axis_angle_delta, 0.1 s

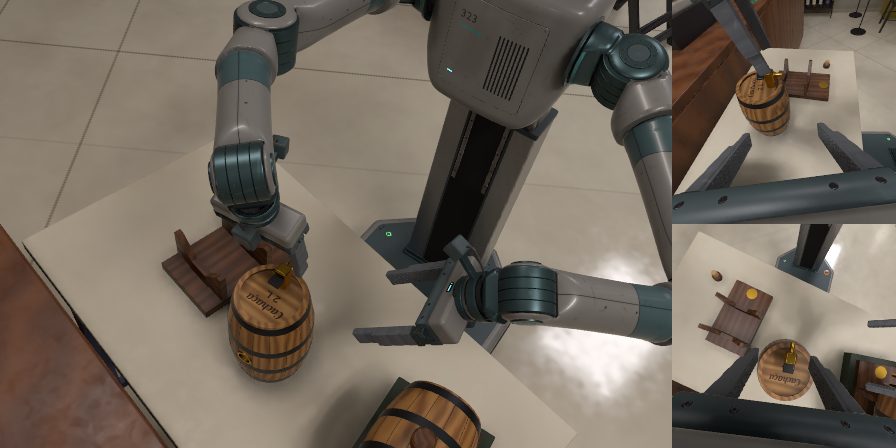R 703 -48 270, -27 -2 -96, -11 99 1, 85. L 652 124 233, 11 -70 -71, -99 -16 0, 112. Base. Camera 1166 328 1101, -54 -32 -78, -59 80 8

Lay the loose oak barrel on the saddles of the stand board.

right position: 0.9 -5.2 1.7; rotation: 0.25 0.12 -0.96 12.7; gripper: 10.1
left position: 0.0 0.0 0.0; rotation: 0.99 0.16 -0.05 0.1
base: 0.0 0.0 0.0
